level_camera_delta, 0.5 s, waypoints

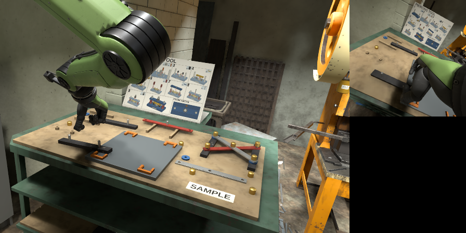R -238 330 739, -17 99 4, 38 3 93, 22, tips 17 21 106, 17 73 108, 6 44 74, -10 40 66. Base. Camera 427, 3 34 94, 99 -10 0

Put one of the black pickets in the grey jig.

R500523500500500500499t500500500i500500499m500500500r501500500 B500500500
